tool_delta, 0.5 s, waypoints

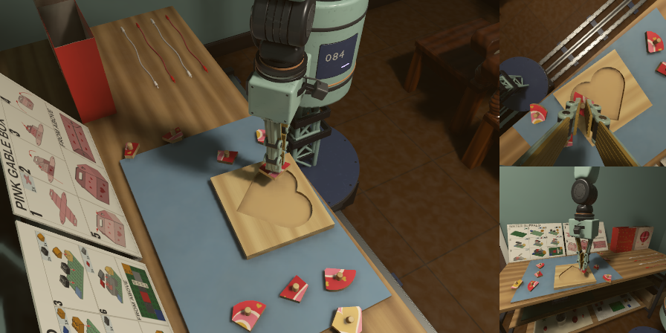R 55 736 649, 0 100 -1, -36 -1 -93, 10. Base. Camera 827, 0 76 65, 100 0 0

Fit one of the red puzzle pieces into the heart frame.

R495490518501500512490
